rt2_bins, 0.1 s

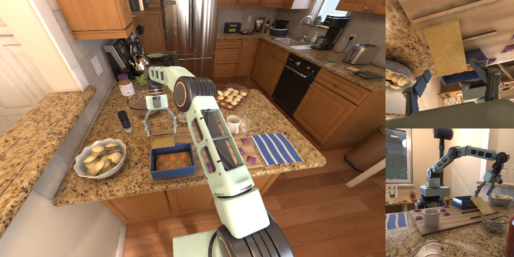R 535 191 1043, -47 -1 -88, 4 -100 -1, 114. Base. Camera 2 122 1553, 72 -12 -68, -16 -99 0

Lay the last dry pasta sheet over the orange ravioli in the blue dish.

0 126 128 122 128 129 128 44 128 128 128
